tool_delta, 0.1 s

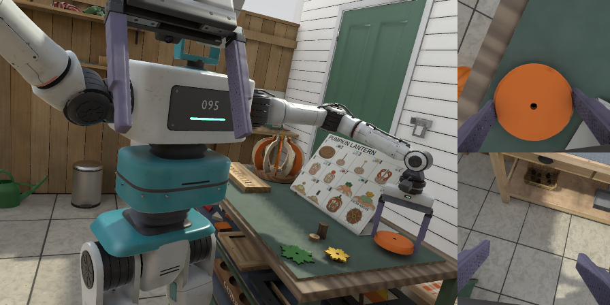R -34 58 345, 25 87 -43, -86 0 -50, 128. L 586 413 898, 1 100 0, -84 1 54, 109. Base. Camera 459, 4 24 97, 99 -16 0

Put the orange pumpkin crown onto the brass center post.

R500500500 L495503453500500499490
